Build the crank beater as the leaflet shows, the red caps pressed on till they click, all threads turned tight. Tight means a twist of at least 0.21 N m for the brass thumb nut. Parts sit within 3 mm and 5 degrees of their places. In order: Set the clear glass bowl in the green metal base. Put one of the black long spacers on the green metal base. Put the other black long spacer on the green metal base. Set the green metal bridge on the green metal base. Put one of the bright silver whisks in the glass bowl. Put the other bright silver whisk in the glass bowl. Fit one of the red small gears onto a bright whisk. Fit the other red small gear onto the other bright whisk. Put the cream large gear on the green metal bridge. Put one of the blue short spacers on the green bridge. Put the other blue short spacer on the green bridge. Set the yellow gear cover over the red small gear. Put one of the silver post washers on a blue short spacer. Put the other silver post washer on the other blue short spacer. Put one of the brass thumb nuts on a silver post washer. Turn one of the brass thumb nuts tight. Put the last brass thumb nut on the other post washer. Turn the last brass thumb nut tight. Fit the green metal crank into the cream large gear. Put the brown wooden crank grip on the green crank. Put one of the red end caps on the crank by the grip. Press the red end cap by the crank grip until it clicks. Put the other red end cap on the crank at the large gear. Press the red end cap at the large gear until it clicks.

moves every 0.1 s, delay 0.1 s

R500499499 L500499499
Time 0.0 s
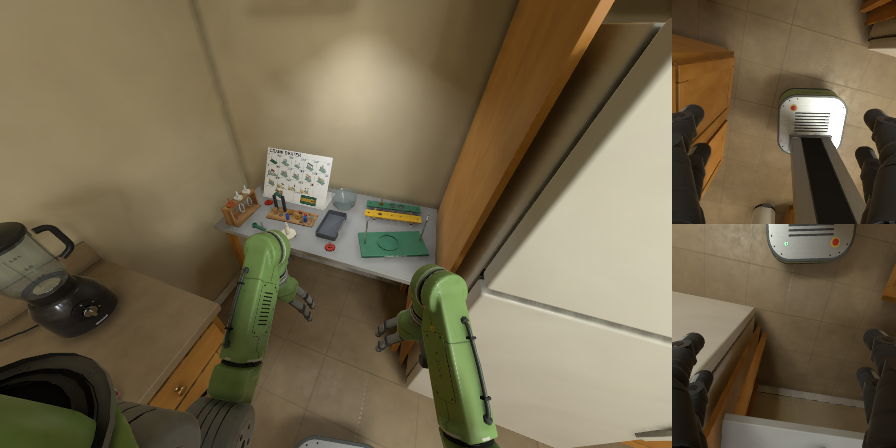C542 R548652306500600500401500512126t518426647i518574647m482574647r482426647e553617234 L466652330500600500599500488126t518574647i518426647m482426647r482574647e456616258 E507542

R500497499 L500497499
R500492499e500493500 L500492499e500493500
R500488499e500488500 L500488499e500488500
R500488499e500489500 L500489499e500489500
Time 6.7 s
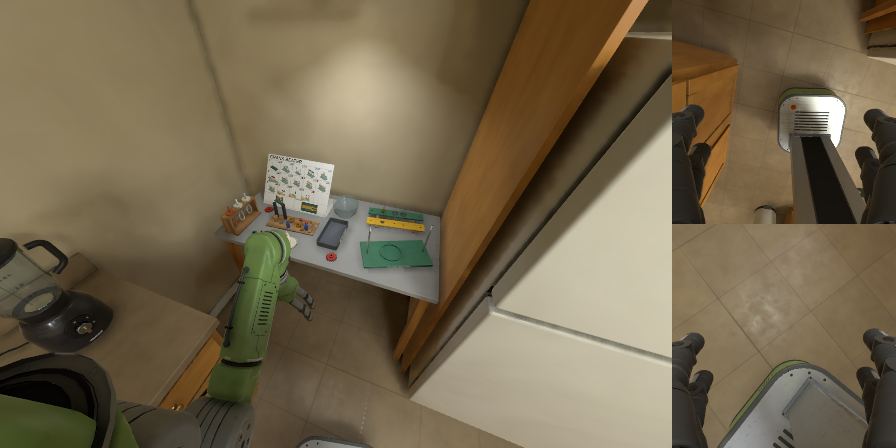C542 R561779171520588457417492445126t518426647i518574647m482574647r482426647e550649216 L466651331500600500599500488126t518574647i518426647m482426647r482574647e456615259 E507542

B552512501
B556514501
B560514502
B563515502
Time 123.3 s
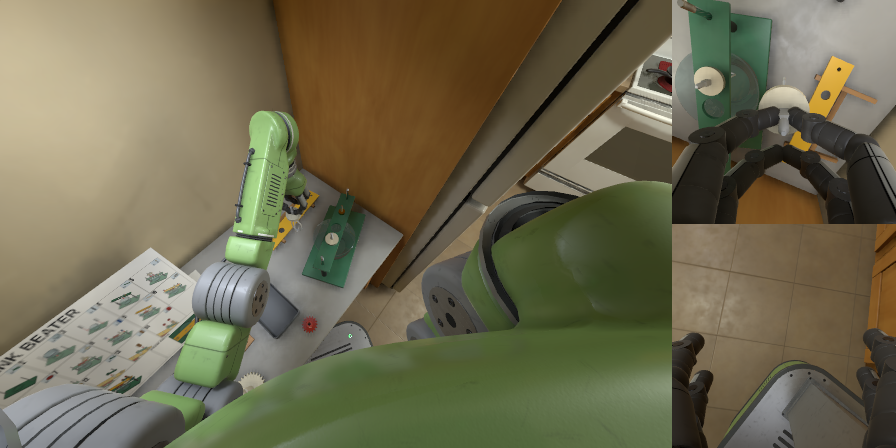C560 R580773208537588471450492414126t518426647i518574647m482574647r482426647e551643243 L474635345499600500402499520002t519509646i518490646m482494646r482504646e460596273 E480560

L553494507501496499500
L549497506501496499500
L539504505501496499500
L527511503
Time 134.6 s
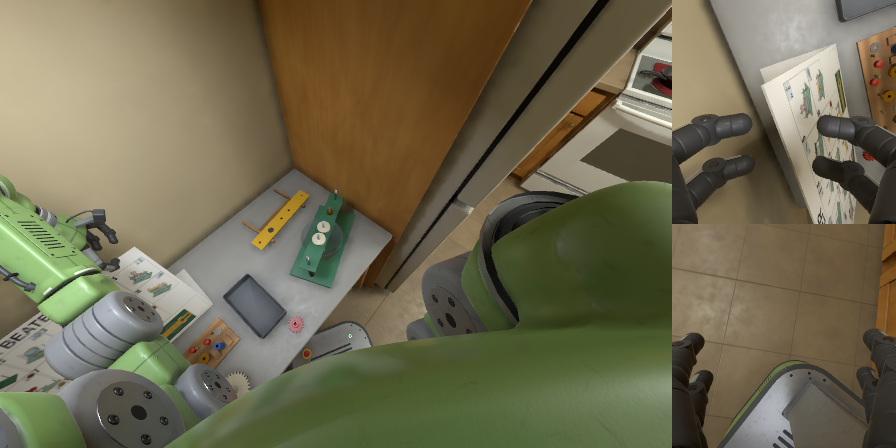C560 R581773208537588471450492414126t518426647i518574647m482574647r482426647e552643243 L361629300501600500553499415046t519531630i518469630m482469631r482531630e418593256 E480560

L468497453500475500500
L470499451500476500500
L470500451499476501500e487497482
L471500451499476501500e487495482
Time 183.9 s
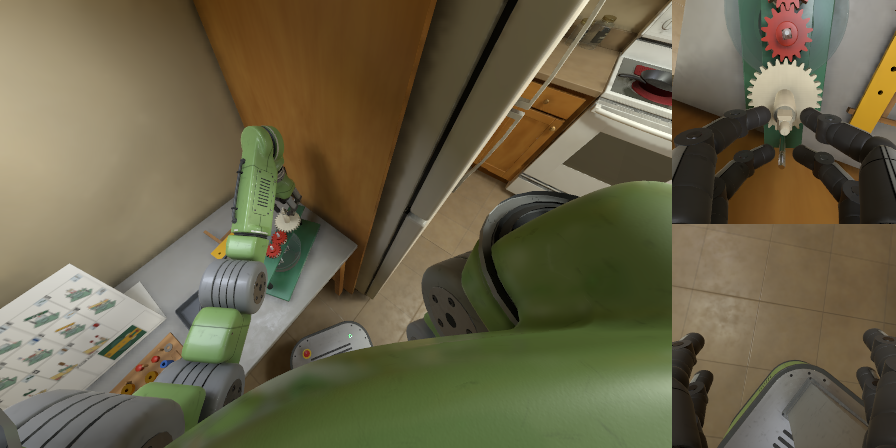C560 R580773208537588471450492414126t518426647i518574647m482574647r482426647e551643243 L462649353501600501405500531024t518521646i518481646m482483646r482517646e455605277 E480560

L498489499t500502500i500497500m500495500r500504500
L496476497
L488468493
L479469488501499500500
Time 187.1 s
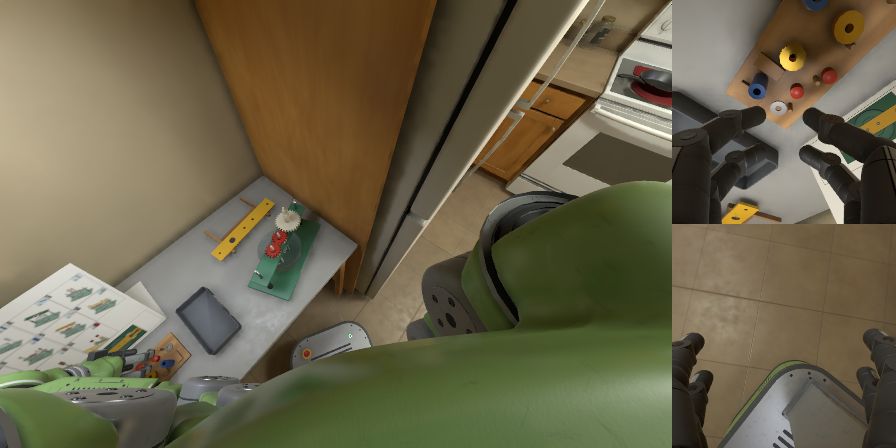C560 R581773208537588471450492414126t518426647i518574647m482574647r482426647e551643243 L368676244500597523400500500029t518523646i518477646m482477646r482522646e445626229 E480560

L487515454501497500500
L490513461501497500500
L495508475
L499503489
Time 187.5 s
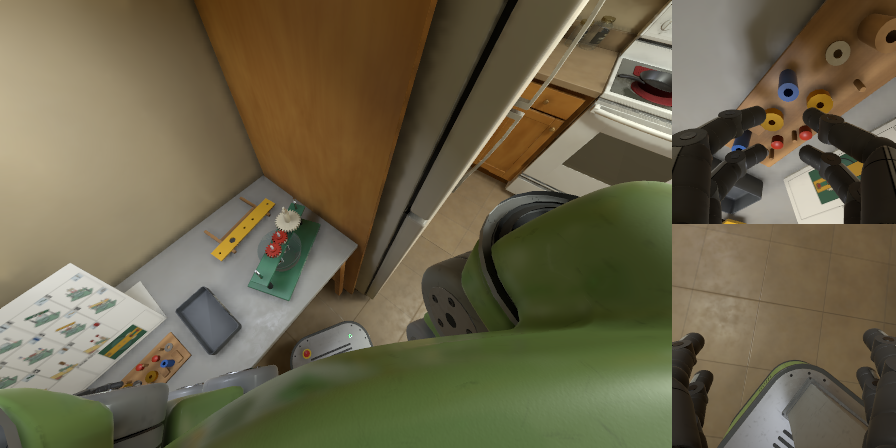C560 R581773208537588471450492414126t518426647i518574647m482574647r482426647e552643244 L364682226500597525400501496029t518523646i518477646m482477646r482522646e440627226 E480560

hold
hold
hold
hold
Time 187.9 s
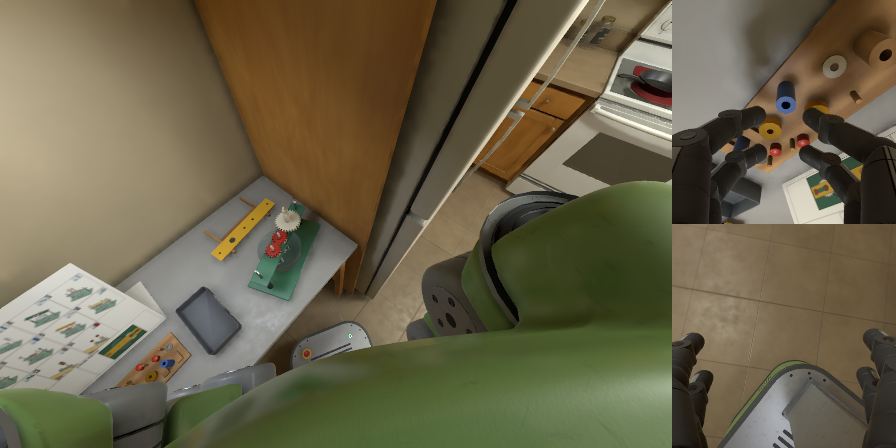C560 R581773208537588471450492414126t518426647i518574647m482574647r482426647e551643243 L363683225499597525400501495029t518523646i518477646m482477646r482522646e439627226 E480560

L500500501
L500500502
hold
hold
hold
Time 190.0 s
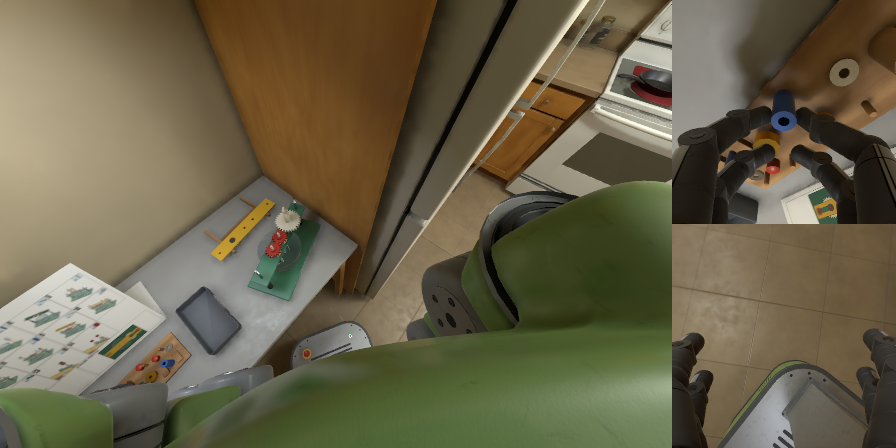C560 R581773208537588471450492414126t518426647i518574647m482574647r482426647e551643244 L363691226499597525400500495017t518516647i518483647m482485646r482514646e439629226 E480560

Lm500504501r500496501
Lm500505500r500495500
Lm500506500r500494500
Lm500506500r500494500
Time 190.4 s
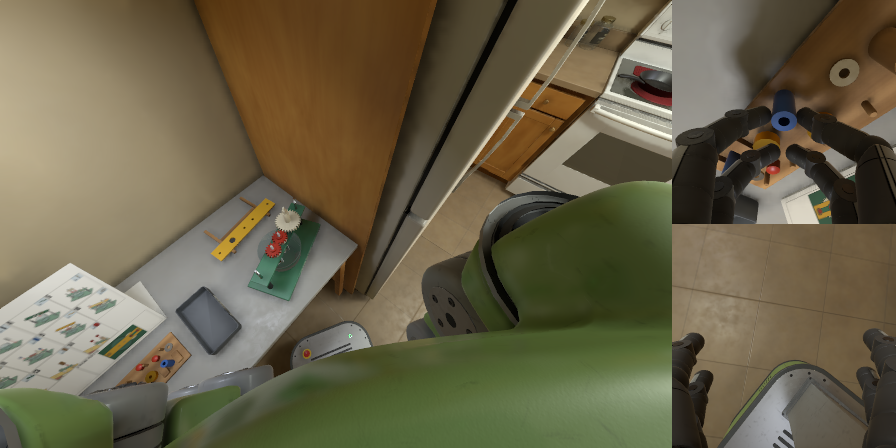C560 R581773208537588471450492414126t518426647i518574647m482574647r482426647e551643244 L363691226499597525400500495019t518517646i518482647m482491647r482509647e439629226 E480560

Lt500497499i500504499m500504498r500496498
Lt500492498i500512497m500510495r500490495
Lt500496500i500504500m500503499r500498499
Lt500498499i500504499m500506498r500494498
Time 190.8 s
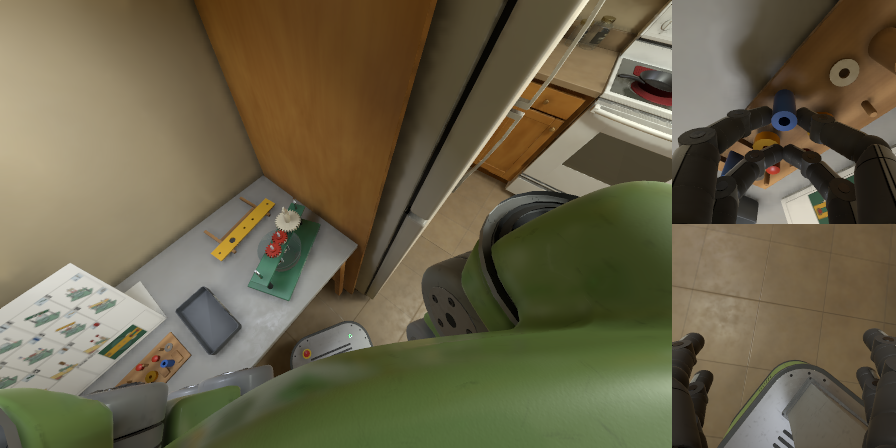C560 R581773208537588471450492414126t518426647i518574647m482574647r482426647e551643244 L363691226499597525400500495015t518515646i518484646m482494646r482506646e439629226 E480560

Lt500494497i500510496m500513495r500487495
L500499501t500490495i500516493m500518491r500482491
L500493501
L500486500t500490496m500518491r500482491
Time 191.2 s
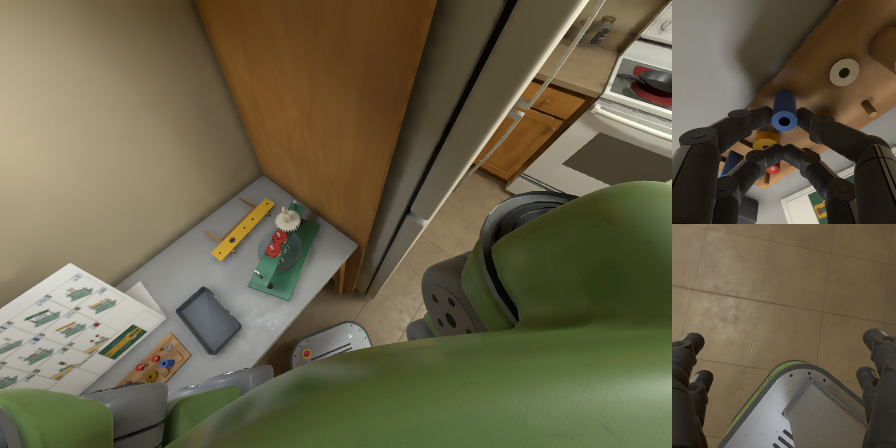C560 R581773208537588471450492414126t518426647i518574647m482574647r482426647e551643244 L363691226499597525400500495014t518515646i518485646m482494647r482505647e439629226 E480560

L501483500
L501484500
L501489501
hold
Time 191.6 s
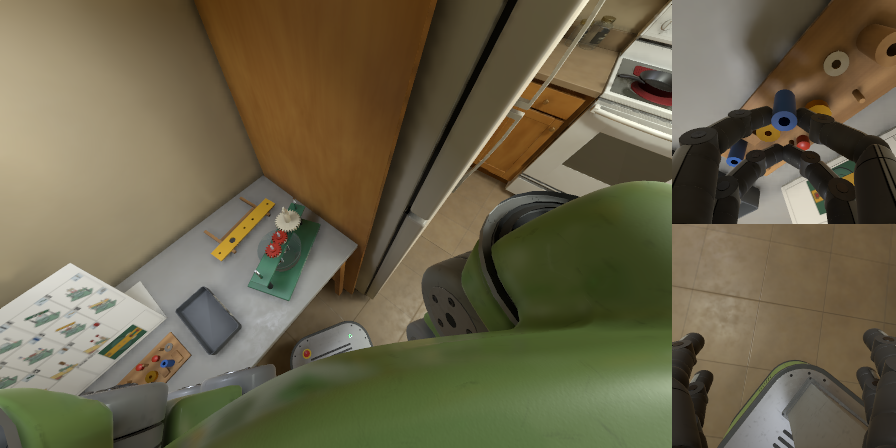C560 R581773208537588471450492414126t518426647i518574647m482574647r482426647e551643244 L363684226498597525400500495014t518515646i518485646m482494647r482505647e439628226 E480560

hold
hold
L499485502
L497469506
L492458516
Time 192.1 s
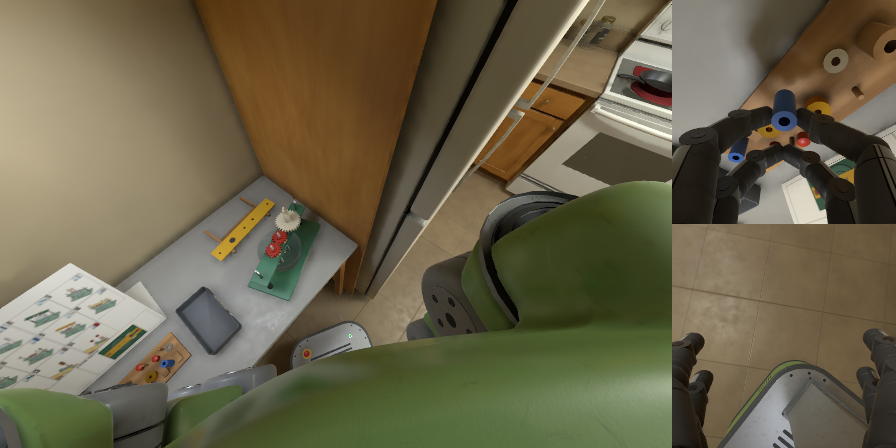C560 R581773208537588471450492414126t518426647i518574647m482574647r482426647e552643244 L363682226499597525400500495014t518515646i518485646m482494647r482505647e439627226 E480560

L488458527
L483463537500501500500
L482472545
L483481551500501500500
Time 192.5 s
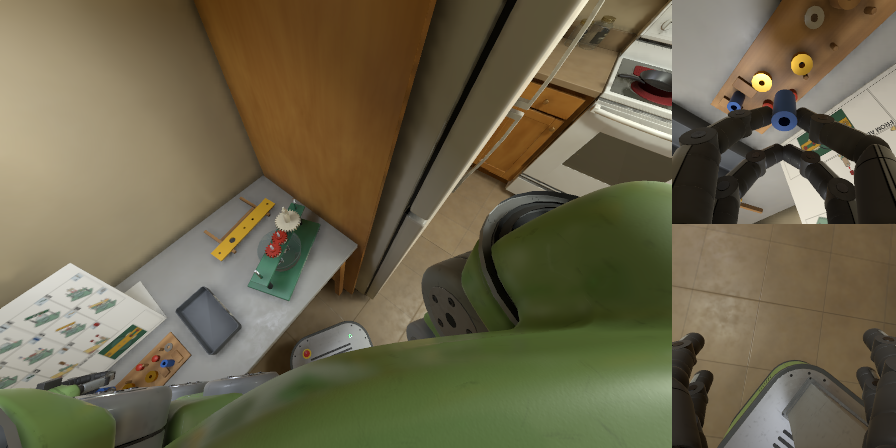C560 R580773208537588471450492414126t518426647i518574647m482574647r482426647e551643244 L358666236498597524400499496014t518515646i518485646m482494647r482505647e434622227 E480560

L487487555500501499500
L492491557
L497491557501501500500
L503492556501502501500
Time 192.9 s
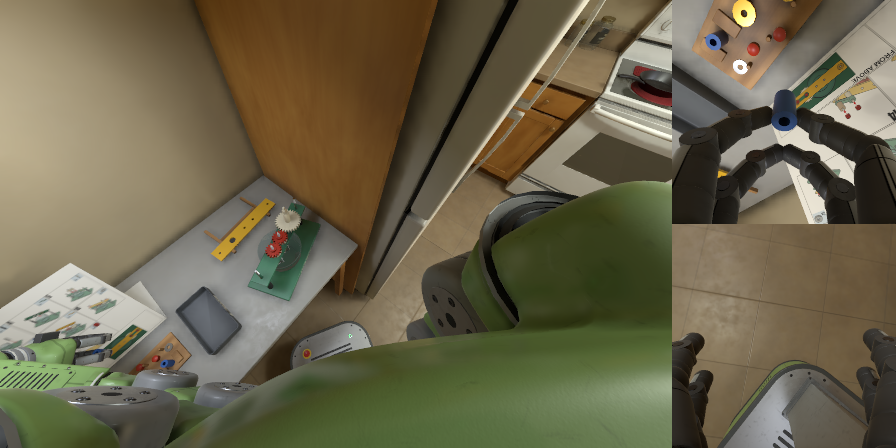C560 R581773208537588471450492414126t518426647i518574647m482574647r482426647e552643243 L353660258500597524400501497014t518515646i518485646m482494647r482505647e426620232 E480560

L508492556e496497517
L514493556500501500500
L519492554
L524492551501501500500
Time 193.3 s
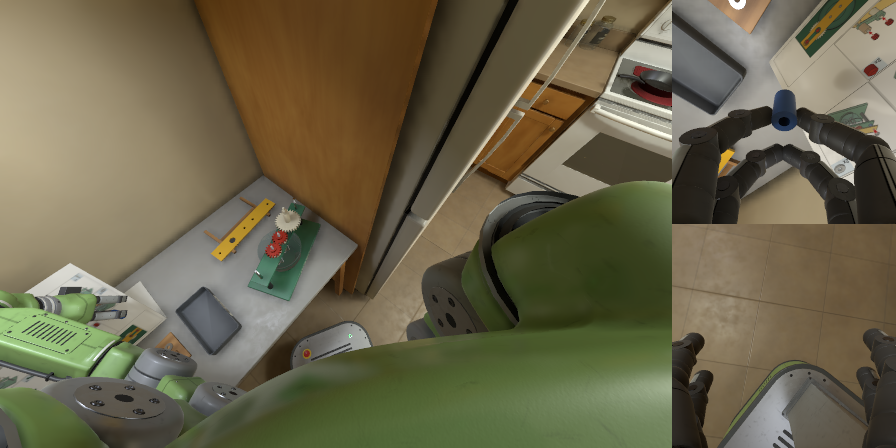C560 R581773208537588471450492414126t518426647i518574647m482574647r482426647e552643243 L355657281500597523400500499014t518515646i518485646m482494647r482505647e424619239 E480560

L529492548
L534493545501501500500
L539493541
L543492536501502500500
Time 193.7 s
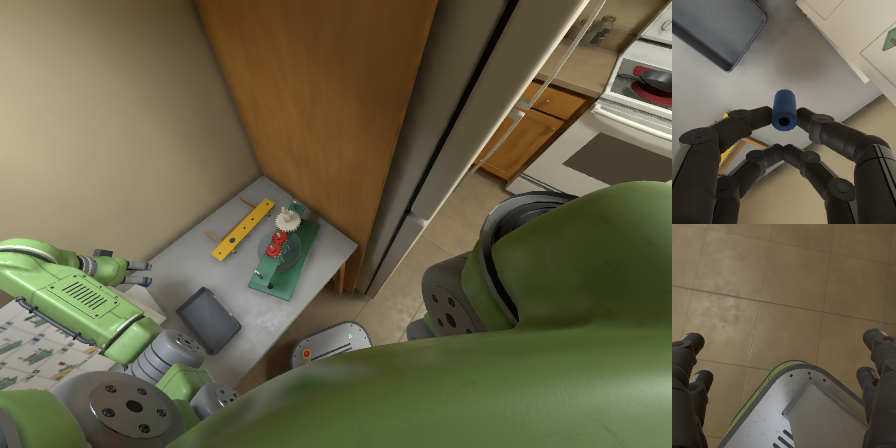C560 R581773208537588471450492414126t518426647i518574647m482574647r482426647e552643243 L366654301500597524400500500014t518515646i518485646m482494647r482505647e426619246 E480560

L547491532
L551492527500501499500
L552492522500501499500
L554493517
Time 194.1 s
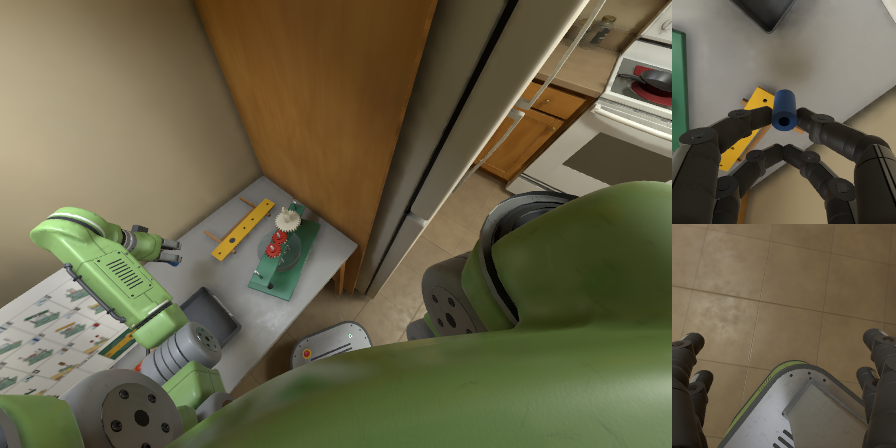C560 R581773208537588471450492414126t518426647i518574647m482574647r482426647e551643243 L385651314500597524400500502014t518515646i518485646m482494647r482505647e433621248 E480560

L555493511
L557493505500502499500
L557492500
L557492495
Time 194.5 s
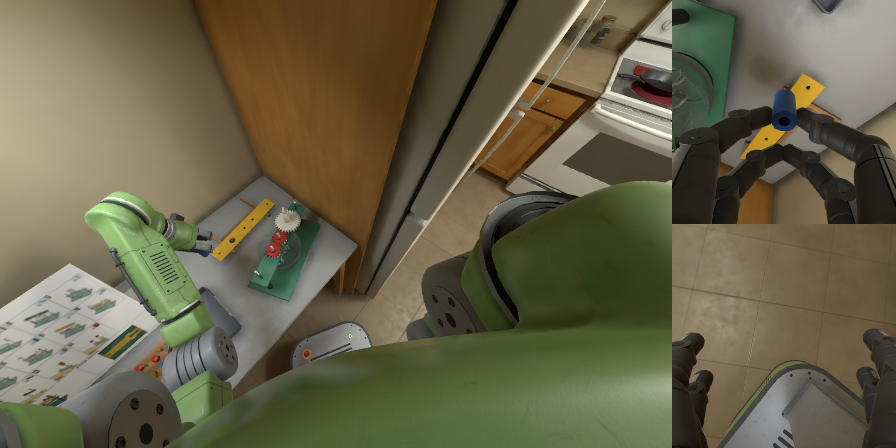C560 R581773208537588471450492414126t518426647i518574647m482574647r482426647e551643243 L407648319501597524400500503014t518515646i518485646m482494647r482505647e442622245 E480560

L556492490500501499500
L555493484500502499500e516495474
L552493481e513492471
L544494480
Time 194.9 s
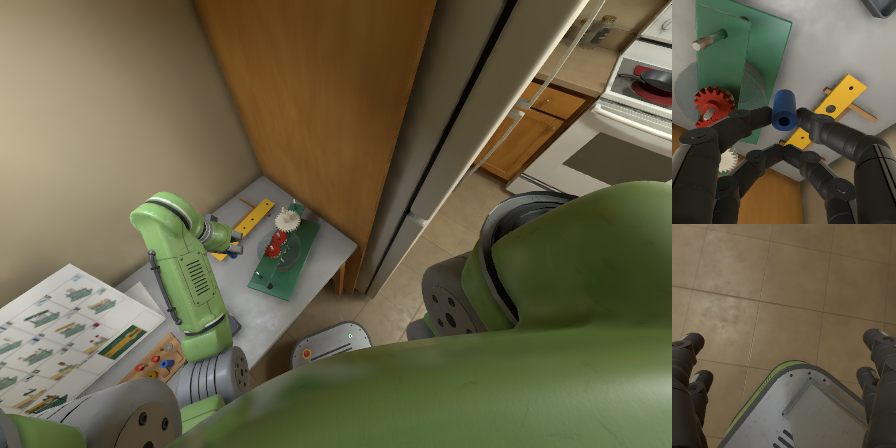C560 R580773208537588471450492414126t518426647i518574647m482574647r482426647e551643243 L430645316501597524400500505014t518515646i518485646m482494647r482505647e449622237 E480560

L535495482500501499500
L520497489
L507499496
hold
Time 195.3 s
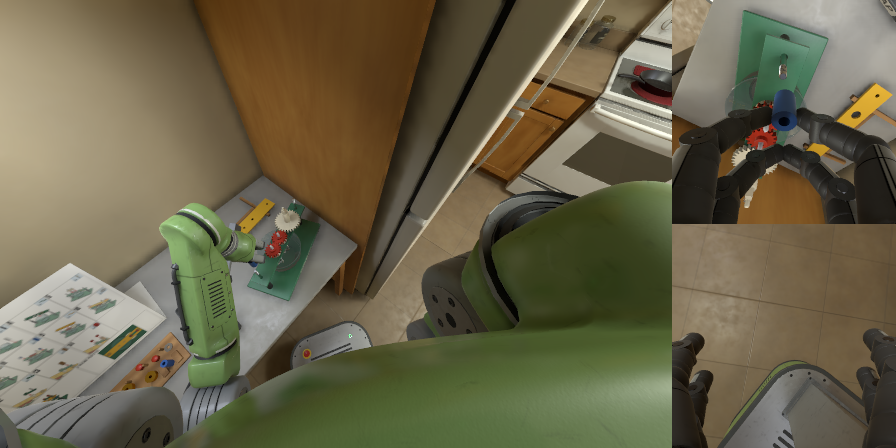C560 R580773208537588471450492414126t518426647i518574647m482574647r482426647e551643244 L445642309502597524400500506014t518515646i518485646m482494647r482505647e451621229 E480560

hold
hold
L499504493
L499508486
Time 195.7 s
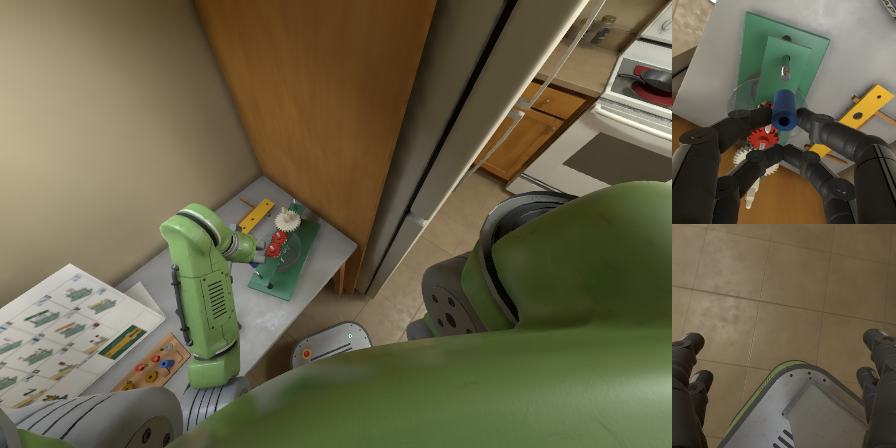C560 R581773208537588471450492414126t518426647i518574647m482574647r482426647e551643243 L445643309502597524400501506014t518515646i518485646m482494647r482505647e452621228 E480560

L499507488
hold
L500503500
L500506501
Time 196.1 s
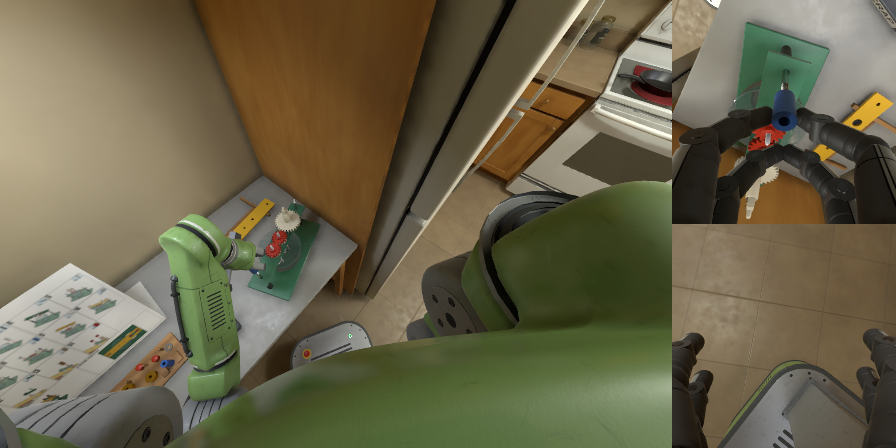C560 R580773208537588471450492414126t518426647i518574647m482574647r482426647e551643244 L445645305502597524400501506014t518515646i518485646m482494647r482505647e452622224 E480560

L500507501
L500506501
L500504500
hold
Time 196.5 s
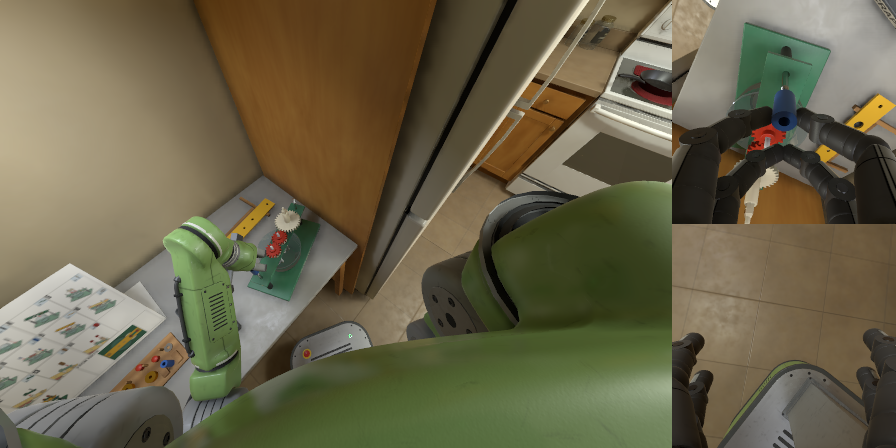C560 R580773208537588471450492414126t518426647i518574647m482574647r482426647e551643243 L445647305502597524400501506014t518515646i518485646m482494647r482505647e452623224 E480560

hold
hold
L500506500
L500512500
L500515500
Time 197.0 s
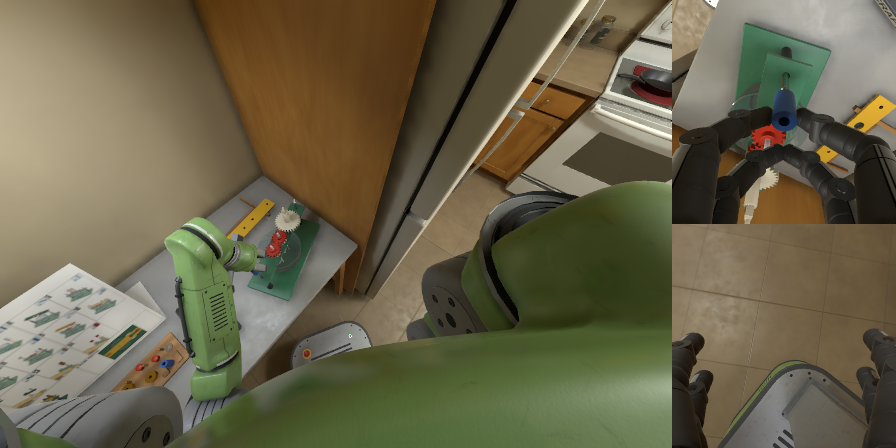C560 R580773208537588471450492414126t518426647i518574647m482574647r482426647e551643243 L445648305502597524400501506014t518515646i518485646m482494647r482505647e452624223 E480560

L499514500
L499509500
L500503500
hold
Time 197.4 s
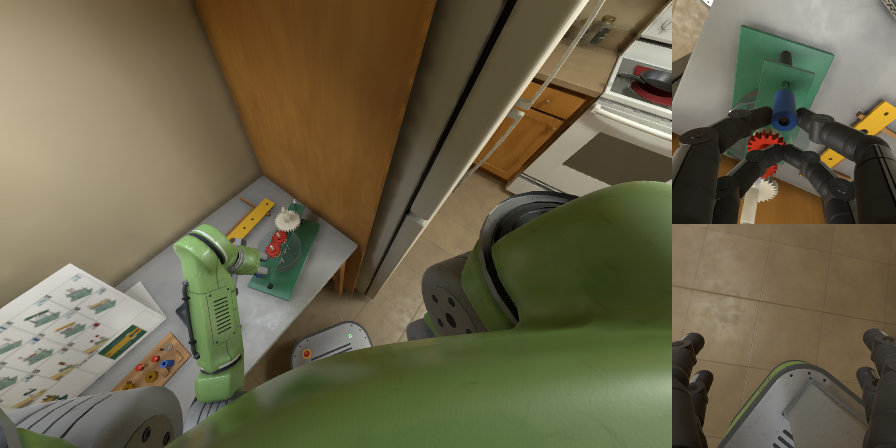C560 R580773208537588471450492414126t518426647i518574647m482574647r482426647e551643243 L445654305502597524400501506014t518515646i518485646m482494647r482505647e452627222 E480560

hold
L500510500
L500520500
L500522500
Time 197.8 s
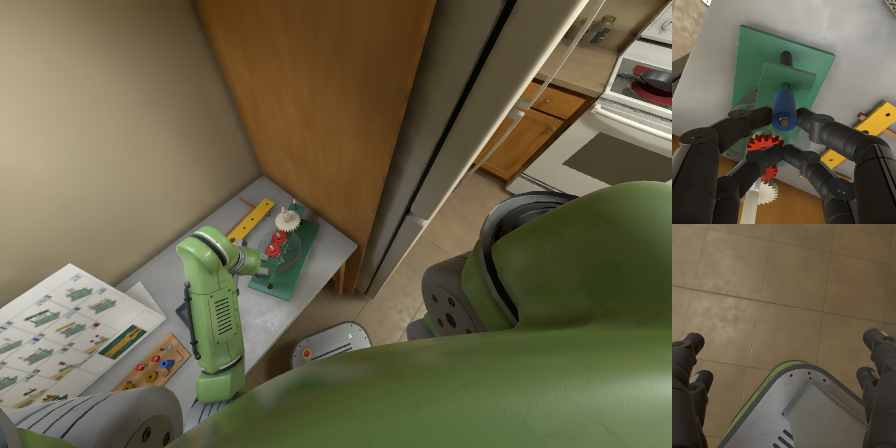C560 R580773208537588471450492414126t518426647i518574647m482574647r482426647e551643243 L445656305502597524400501506014t518515646i518485646m482494647r482505647e452627222 E480560

L499515500t500493498i500512496m500514494r500487494
L499507500t500498499i500504498m500505498r500495498
L500502500t500501500i500499500m500499500r500501500
Li500499500m500499500r500501500
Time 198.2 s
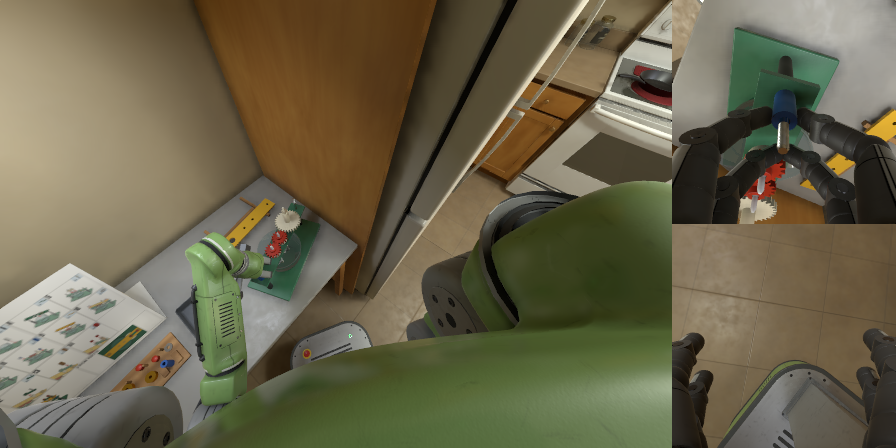C560 R580773208537588471450492414126t518426647i518574647m482574647r482426647e551643243 L445662305502597524400501506015t518515646i518484646m482494647r482506647e453630220 E480560

Lt500501500i500498500m500498500r500501500
Lt500502500i500498500r500502500
Lt500506500i500494500m500493499r500507499
Lt500508500i500493500m500486499r500514499
Lt500505501i500496501r500513500
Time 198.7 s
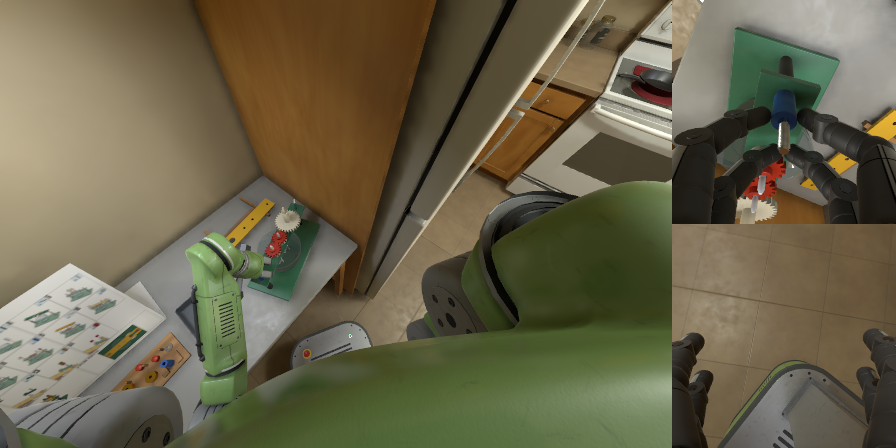C560 R580773208537588471450492414126t518426647i518574647m482574647r482426647e551643243 L445662305502597524400501506022t518519646i518480646m482490647r482509647e453630220 E480560

Lt500501500i500499500r500509500
Lt500499500i500501500
Lr500502500
hold
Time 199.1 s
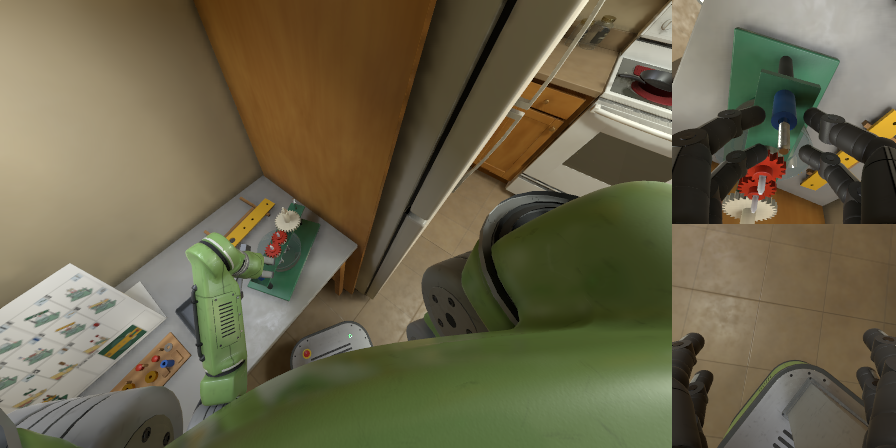C560 R580773208537588471450492414126t518426647i518574647m482574647r482426647e551643243 L445662305502597524400501506030t518523646i518477646m482478646r482522646e453630220 E480560

hold
hold
hold
L500501499
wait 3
L499484500
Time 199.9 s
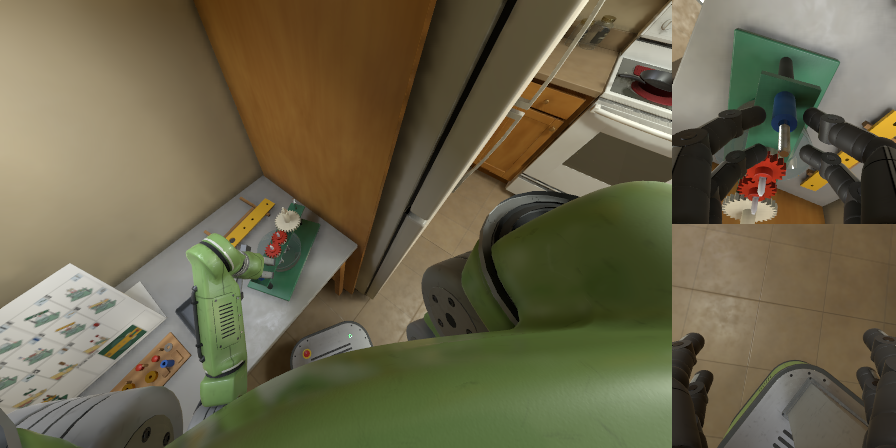C560 R580773208537588471450492414126t518426647i518574647m482574647r482426647e551643243 L445662305502597524400501506030t518523646i518477646m482478646r482522646e453630220 E480560

L499468501
L497459503
L493462505499500500500
L483474511498500500500
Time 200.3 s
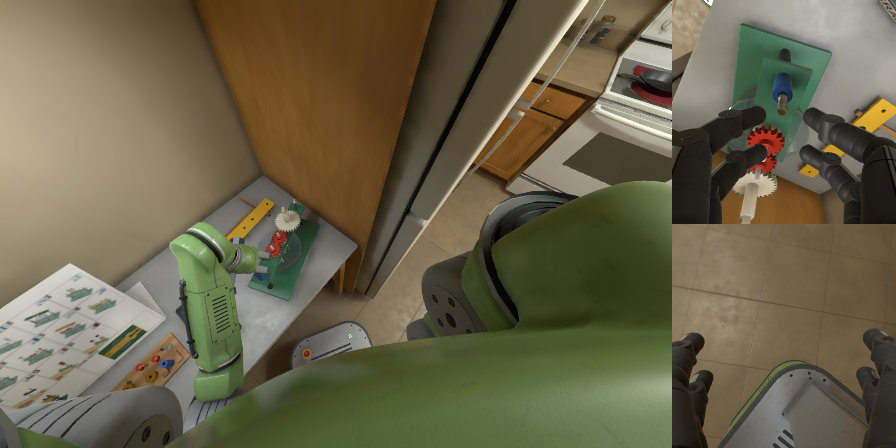C560 R580773208537588471450492414126t518426647i518574647m482574647r482426647e551643243 L444650306502597524400501506030t518523646i518477646m482478646r482522646e452626223 E480560

L473490517
L461505522498501500500
L453513522497501500500
L447517518497501501500
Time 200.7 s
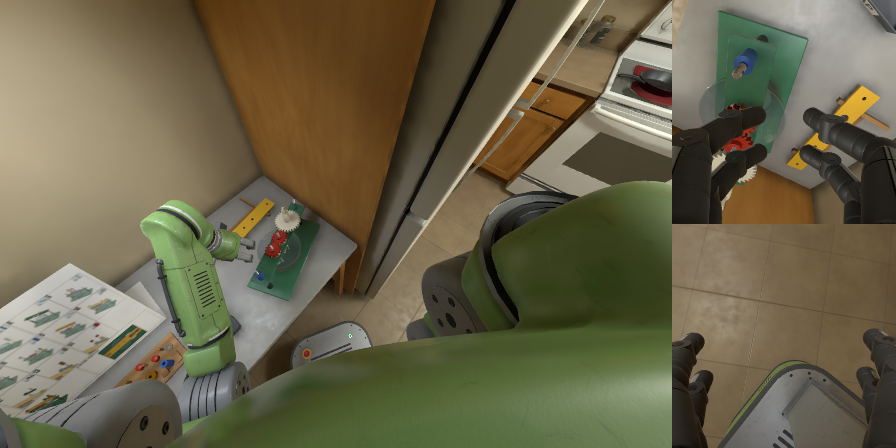C560 R580773208537588471450492414126t518426647i518574647m482574647r482426647e551643243 L432647313503598521400501507030t518523646i518477646m482478646r482522646e450621233 E480560

L446518513497501501500
L445518507498501501500
L445518500498501501500
L445518492498500501500
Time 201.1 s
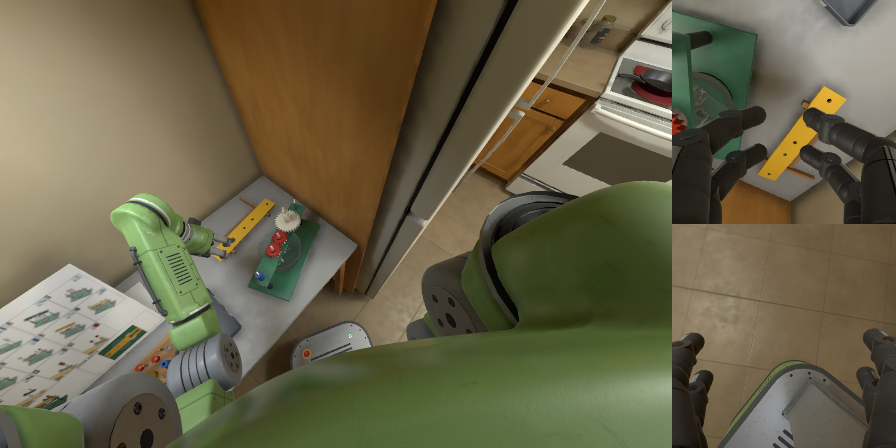C560 R581773208537588471450492414126t518426647i518574647m482574647r482426647e551643243 L410654317503599517400502509030t518523646i518477646m482478646r482522646e444621243 E480560

L446517486497500502500
L450517479497501502500
L453518472497501502500e487498497
L458518464497501501500
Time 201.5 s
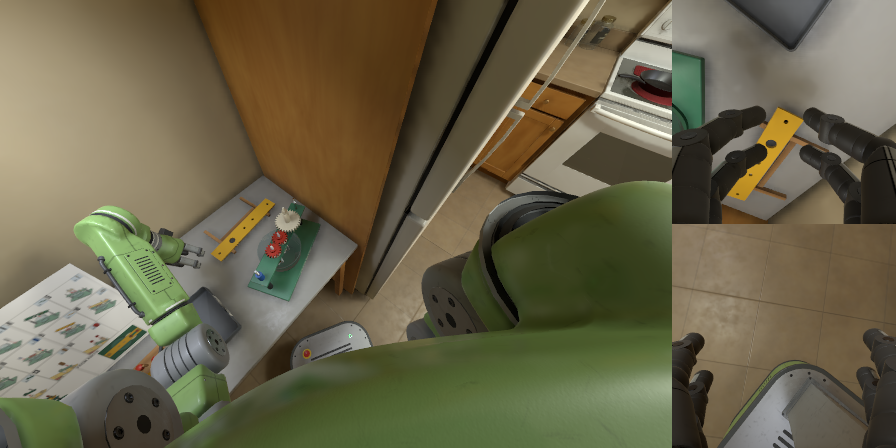C560 R581773208537588471450492414126t518426647i518574647m482574647r482426647e551643243 L389661311503599512400501510030t518523646i518477646m482478646r482522646e436621247 E480560

L464517459497501501500
L471517454497501502500
L477518450497500502500
L484518447497500501500
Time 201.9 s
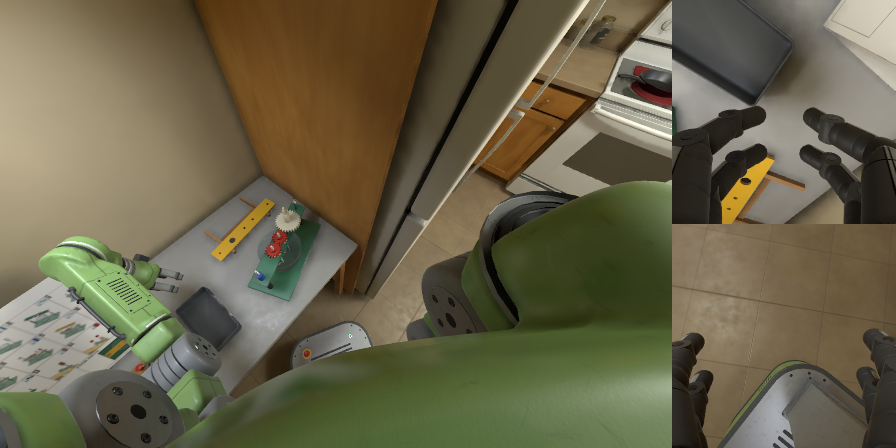C560 R581773208537588471450492414126t518426647i518574647m482574647r482426647e552643243 L374668294502600509401501511030t518523646i518477646m482478646r482522646e433621243 E480560

L490517446497501501500
L497517445496501501500
L504517445496501501500
L510517446496501501500
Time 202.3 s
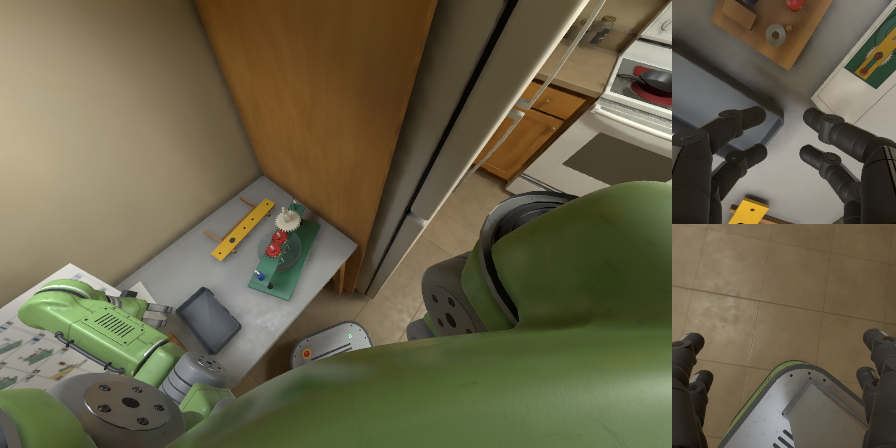C560 R581773208537588471450492414126t518426647i518574647m482574647r482426647e552643243 L371675271501600505401501512030t518523646i518477646m482478646r482522646e437624236 E480560

L514517448496501501500
L516515455
L515512464497500500500
L510507480498500500500
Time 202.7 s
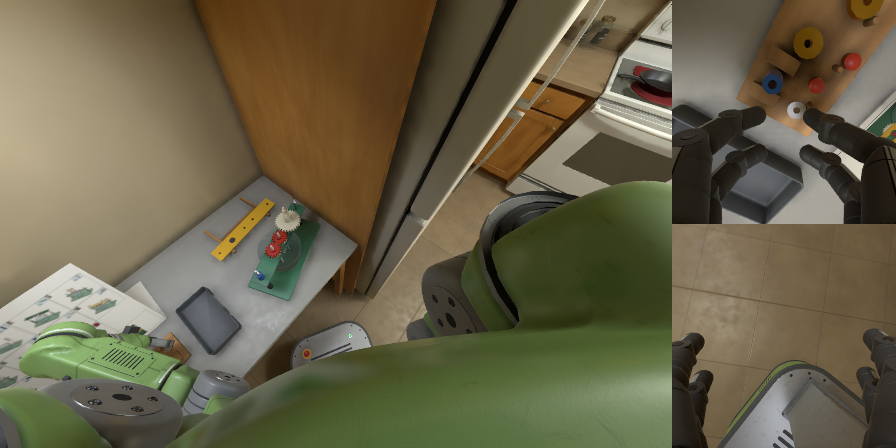C560 R581773208537588471450492414126t518426647i518574647m482574647r482426647e551643243 L376682251500600502401500513030t518523646i518477646m482478646r482522646e448626230 E480560

L504503493
hold
hold
L499510502
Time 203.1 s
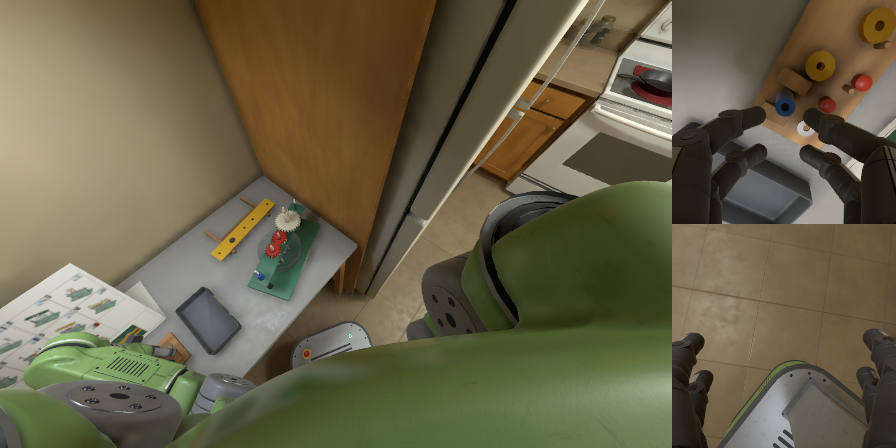C560 R581773208537588471450492414126t518426647i518574647m482574647r482426647e551643243 L378683248500600500401500513030t518523646i518477646m482478646r482522646e452626229 E480560

L500520502
L500523501
L500517501500501501500
L500509500
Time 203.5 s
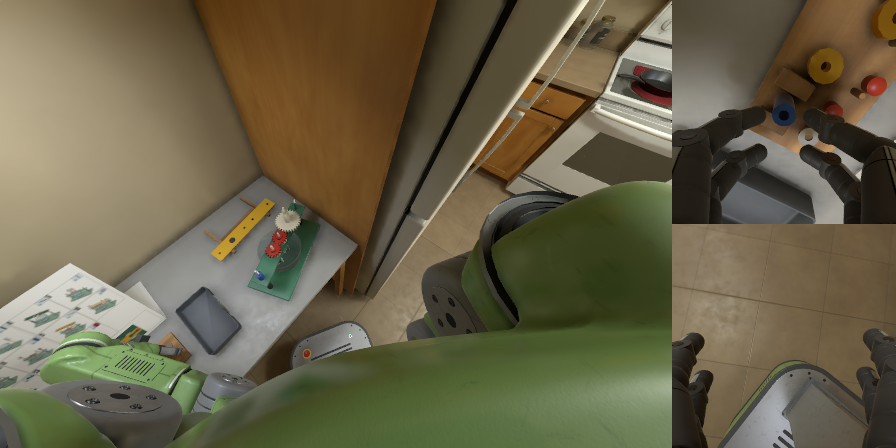C560 R581773208537588471450492414126t518426647i518574647m482574647r482426647e551643243 L377690248501600500401501513030t518523646i518477646m482478646r482522646e451628229 E480560

hold
L500500500
Lt500498500i500502500m500502500r500498500
Lt500496500i500505500m500504500r500495500
Lt500496500m500504500
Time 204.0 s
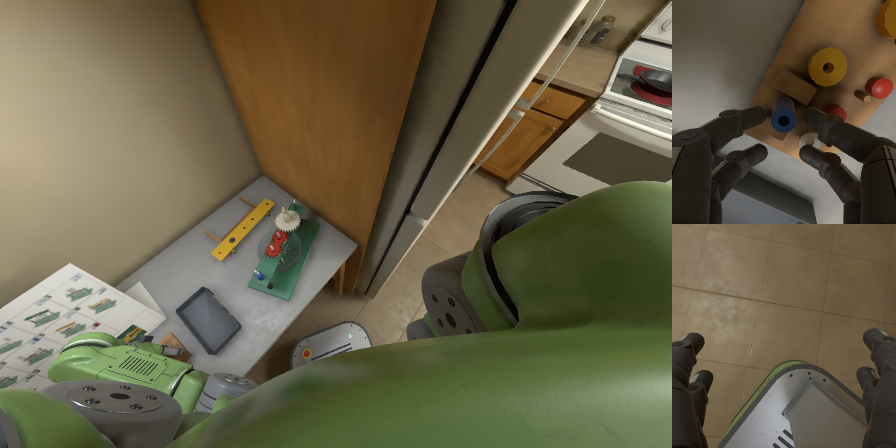C560 R581773208537588471450492414126t518426647i518574647m482574647r482426647e551643243 L377692248500600500401500514027t518522646i518478646m482479646r482521646e452629229 E480560

Lt500496500i500505500m500504500r500495500
Lt500496500i500505500m500504500r500495500
Lt500496500i500505500m500504500r500495500
Lt500498500i500502500m500504500r500495500
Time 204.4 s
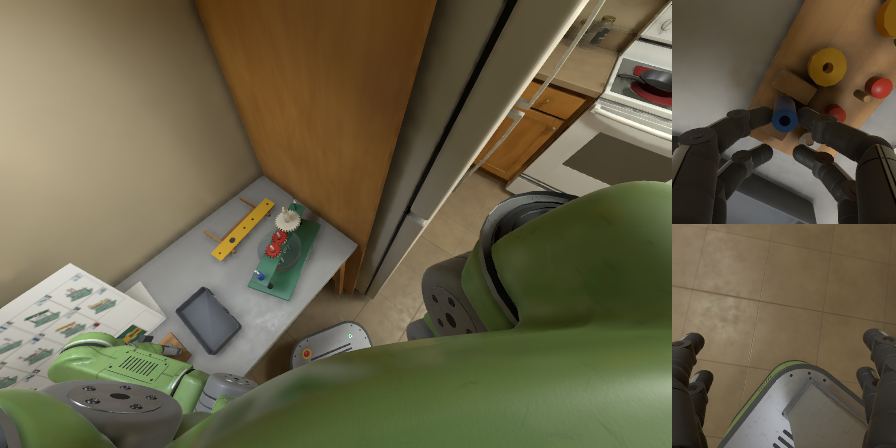C560 R581773208537588471450492414126t518426647i518574647m482574647r482426647e551643243 L377692248500600500401500514017t518517646i518484647m482483646r482515647e452629229 E480560

Lt500501500i500499500m500504500r500495500
Lm500504500r500495500
Lm500504500r500495500
Li500501500m500504500r500495500
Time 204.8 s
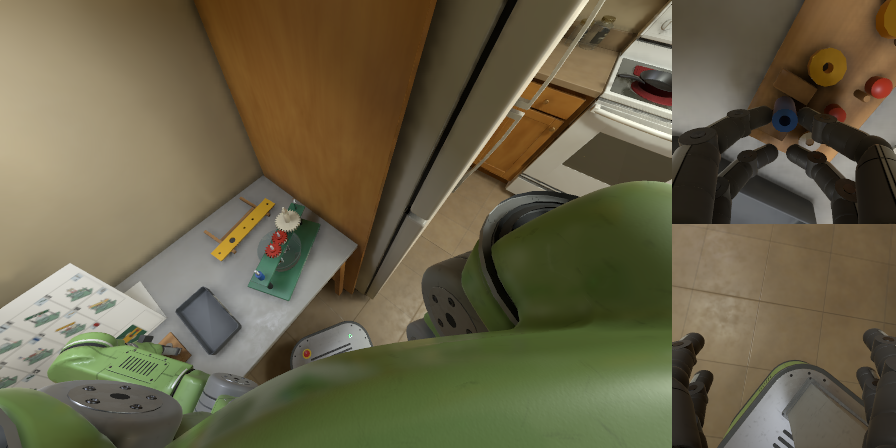C560 R581773208537588471450492414126t518426647i518574647m482574647r482426647e551643243 L377692248500600500401500514019t518518647i518483647m482488646r482509647e452629229 E480560

Lm500504500r500495500
Lm500505500
Lm500505500
Lt500497499i500505498m500503498r500496498
Lt500492498i500512496m500509495r500489495
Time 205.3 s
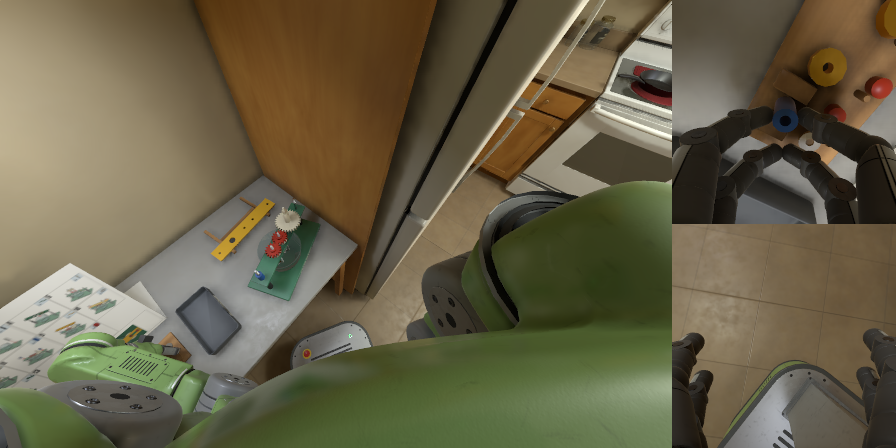C560 R581773208537588471450492414126t518426647i518574647m482574647r482426647e551643243 L377692248500600500401500514018t518518647i518483647m482492647r482506647e452629229 E480560

Lt500488496i500517493m500515492r500483491
Lt500488495i500517493m500516492r500483491
L500498501r500483491
L500493501
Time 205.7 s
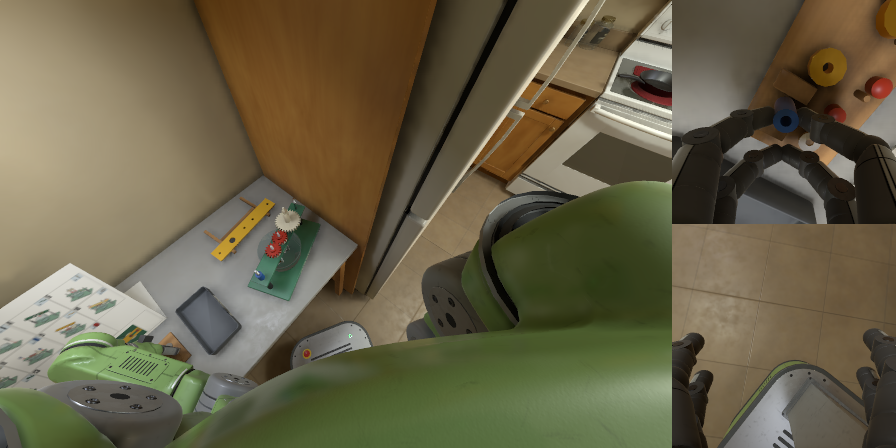C560 R581773208537588471450492414126t518426647i518574647m482574647r482426647e551643243 L377692248500600500401500514013t518516646i518486646m482493646r482504646e452629229 E480560

L500487500t500489496
L501483500
L501484500
L500489500
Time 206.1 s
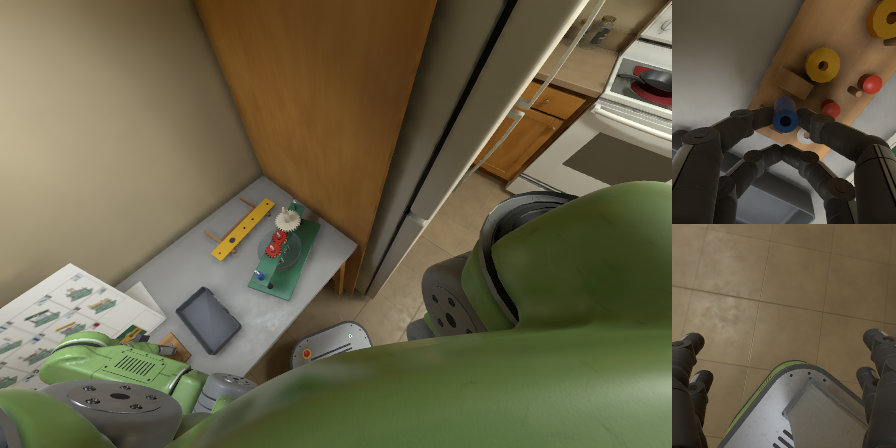C560 R581773208537588471450492414126t518426647i518574647m482574647r482426647e551643243 L377688248500600500401500514013t518515646i518486646m482493646r482504646e452627229 E480560

hold
hold
hold
L504497514
